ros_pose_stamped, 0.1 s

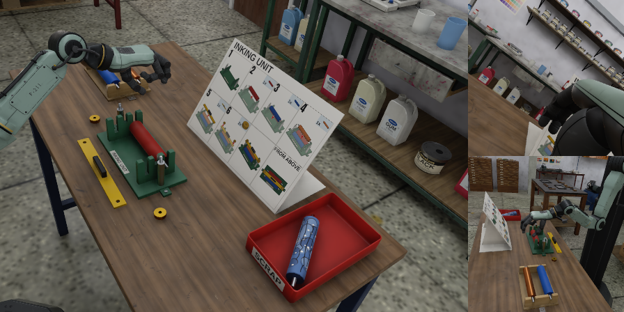R 583 -334 151, 28 -34 -90, 59 -68 44, 47, tips 20 23 149, 31 89 150, 8 89 150, -14 48 80. Camera -377 -648 776, 75 4 -66, 16 -98 12
pose: {position: {x: 0.5834, y: -0.3344, z: 0.1511}, orientation: {x: 0.913, y: 0.338, z: 0.076, w: 0.215}}
gripper: {position: 0.0475}
thumb: {thumb_x: 0.0199, thumb_y: 0.0227, thumb_z: 0.1487}
index: {index_x: 0.0308, index_y: 0.0893, index_z: 0.1501}
middle: {middle_x: 0.0081, middle_y: 0.0892, middle_z: 0.1497}
ring: {ring_x: -0.0135, ring_y: 0.0485, ring_z: 0.0796}

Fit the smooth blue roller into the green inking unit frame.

pose: {position: {x: 0.6248, y: -0.2836, z: 0.1445}, orientation: {x: 0.907, y: 0.354, z: 0.080, w: 0.213}}
gripper: {position: 0.0478}
thumb: {thumb_x: 0.0198, thumb_y: 0.0227, thumb_z: 0.1487}
index: {index_x: 0.0310, index_y: 0.0893, index_z: 0.1501}
middle: {middle_x: 0.0082, middle_y: 0.0894, middle_z: 0.1497}
ring: {ring_x: -0.0135, ring_y: 0.0485, ring_z: 0.0797}
